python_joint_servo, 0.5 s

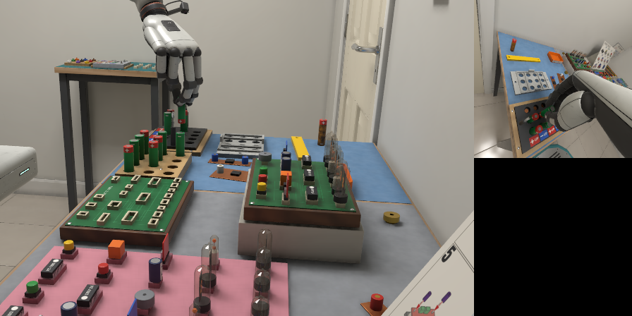R joints -39 7 108 -63 79 78, 536 219 108, 0 0 -100, 71 -71 0, 8, tips 22 51 176, 33 82 177, 9 80 178, -14 61 80, -31 59 72. Torso joints 366. Base. Camera 769 -942 338, -8 95 -31, 100 9 4
arm.servo_j([-0.683, 0.119, 1.876, -1.103, 1.386, 1.370])
arm.gripper.move(0.008)
arm.move_thumb(0.022, 0.051, 0.176)
arm.move_index(0.033, 0.082, 0.177)
arm.move_middle(0.009, 0.080, 0.178)
arm.move_ring(-0.014, 0.061, 0.080)
arm.move_little(-0.031, 0.059, 0.072)
torso.move(0.366)
base.move(0.000, 0.000, 0.000)

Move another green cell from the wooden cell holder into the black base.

arm.servo_j([-0.699, 0.154, 1.930, -1.136, 1.331, 1.472])
arm.gripper.move(0.000)
arm.move_thumb(0.021, 0.060, 0.173)
arm.move_index(0.032, 0.077, 0.176)
arm.move_middle(0.009, 0.075, 0.176)
arm.move_ring(-0.015, 0.062, 0.079)
arm.move_little(-0.030, 0.059, 0.073)
